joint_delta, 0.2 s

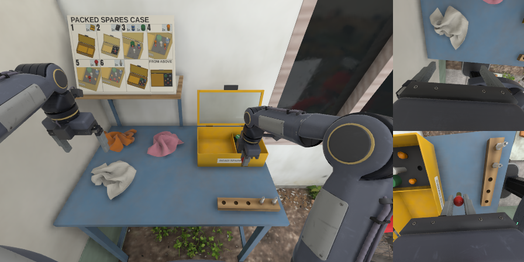R joints -15 30 -11 90 -16 63 102, 496 -199 147, 0 0 -100, -100 -2 0, 24. L joints -9 7 -15 83 -18 89 -6, 411 344 313, 0 0 -100, 1 -100 0, 110. Torso joints 475. Base. Head 0 41. Camera 57 1 696, 75 0 -66, 0 -100 0

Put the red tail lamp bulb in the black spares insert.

R536539499408511537452496 B500500500
